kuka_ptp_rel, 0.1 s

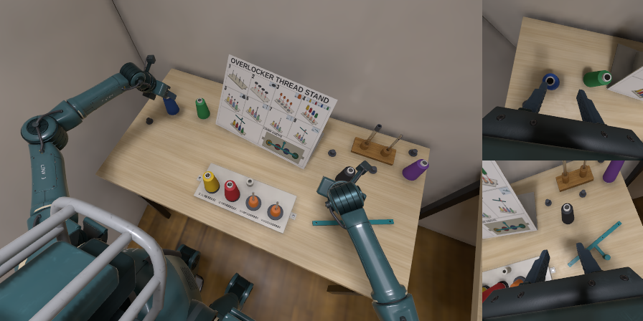R joints 93 63 -85 108 -106 77 46, 527 -301 212, 46 0 -89, 0 -100 0, 53. L joints 99 52 -107 67 -89 58 17, 639 413 154, 44 1 -90, 1 -100 0, 57. Torso joints 376. Base. Camera 181 -207 963, 37 24 -90, 46 -88 -5

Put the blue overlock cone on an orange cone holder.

L: PTP_REL {A1 -1.15, A2 -0.31, A3 0.37, A4 -2.04, A5 0.66, A6 -1.07, A7 -1.93}
